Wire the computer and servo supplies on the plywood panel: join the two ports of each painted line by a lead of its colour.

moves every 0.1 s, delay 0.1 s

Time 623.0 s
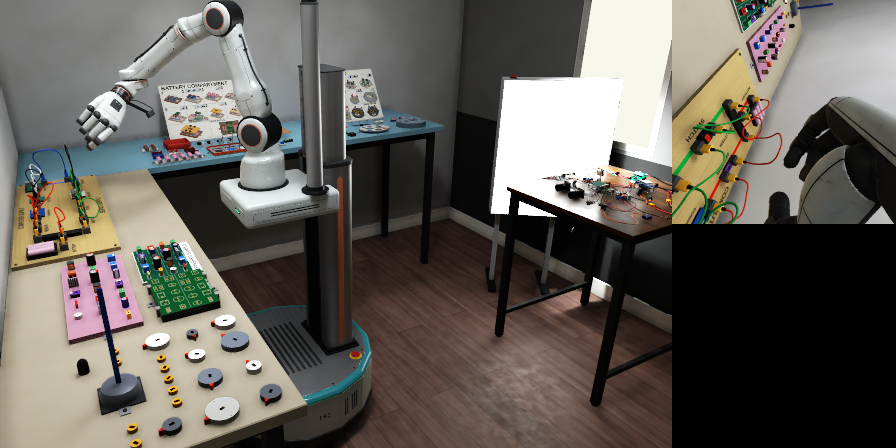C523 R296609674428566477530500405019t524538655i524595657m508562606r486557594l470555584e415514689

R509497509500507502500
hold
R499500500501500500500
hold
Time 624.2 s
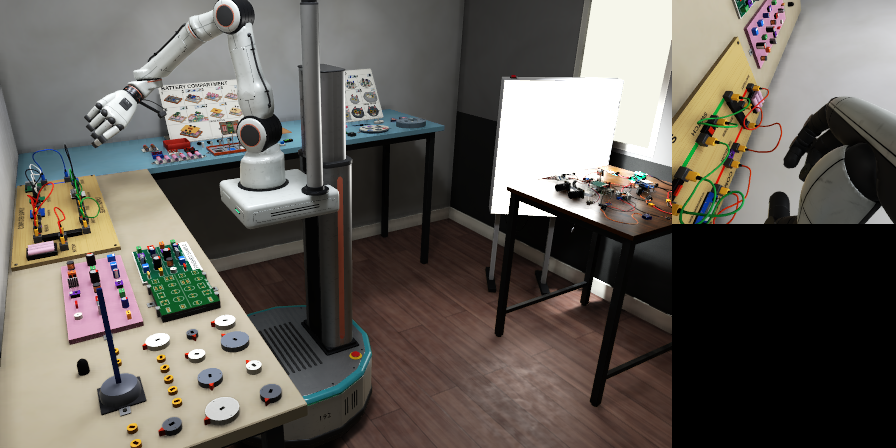C523 R298608677425564482524500403019t524538655i524595657m508562606r486557594l470555584e420513688

done
